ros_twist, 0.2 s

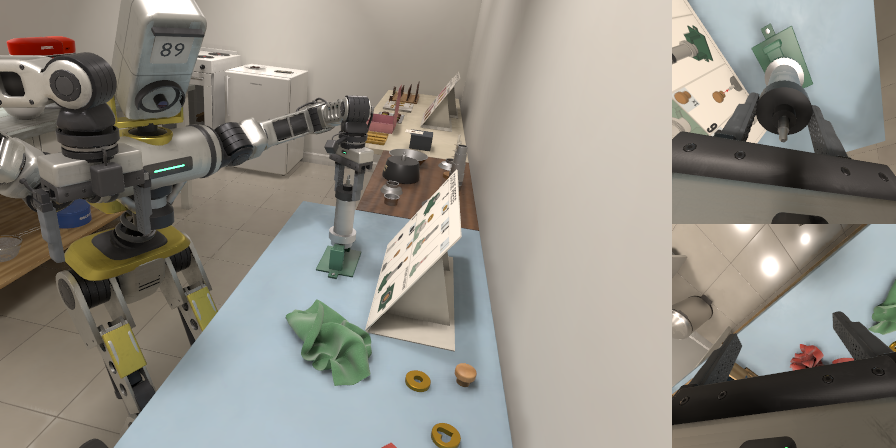R 374 -277 315, 0 0 -100, 0 100 0, 110. L 329 363 207, 0 1 -100, -98 21 0, 58. Base. Camera 955 -539 633, -53 73 -43, 78 62 9

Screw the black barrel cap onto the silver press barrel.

right_twist: {linear: {x: 0.000, y: 0.000, z: 0.000}, angular: {x: 0.00, y: 0.00, z: 0.00}}
right_gripper: {position: 0.110}
left_twist: {linear: {x: 0.001, y: 0.001, z: -0.002}, angular: {x: 0.00, y: 0.00, z: -2.16}}
left_gripper: {position: 0.048}
cmd_vel: {linear: {x: 0.000, y: 0.000}, angular: {z: 0.00}}
